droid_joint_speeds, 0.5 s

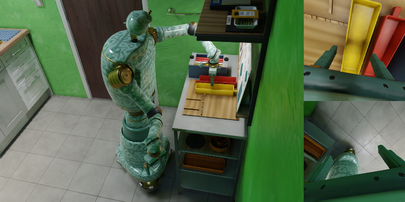R joints 37 -11 66 109 93 140 82, 322 -472 -3, 0 0 -100, -50 -86 0, 110. L joints 94 42 -98 96 114 -95 -91, 507 216 119, 1 0 -100, -9 100 0, 81. Torso joints 322. Base. Camera 712 -1287 1255, -31 69 -65, 94 33 -10

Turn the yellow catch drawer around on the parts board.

[0.00, 0.00, 0.00, 0.00, 0.00, 0.00, 0.00, 0.00, -0.22, -0.04, 0.01, -0.16, -0.21, 0.17, -0.13, 0.26, 0.000, 0.000, 0.000, 0.000]
